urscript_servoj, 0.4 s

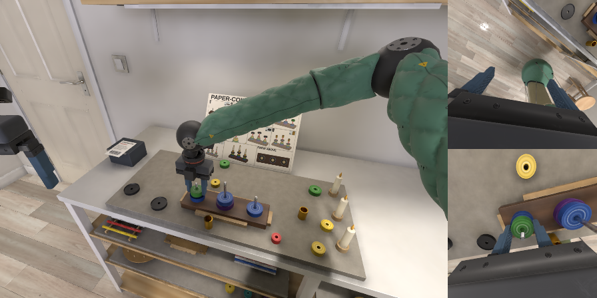R joints 106 19 -116 108 -81 66 -76, 670 71 79, 0 0 -100, -34 -94 0, 43. L joints 124 81 -98 140 -67 102 -118, 447 364 326, 0 0 -100, 0 -100 0, 110. Torso joints 606. Camera 151 1 585, 83 -3 -55, -4 -100 0
servoj([1.8586, 0.3278, -2.0224, 1.8878, -1.4103, 1.1528, -1.3319]) # right
rq_move(156) # right
servoj([2.1674, 1.4084, -1.7117, 2.4460, -1.1674, 1.7769, -2.0682]) # left
rq_move(0) # left
set_torso([0.606])

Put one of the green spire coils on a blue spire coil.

servoj([1.8582, 0.3237, -2.0310, 1.8891, -1.4212, 1.1454, -1.3245]) # right
rq_move(119) # right
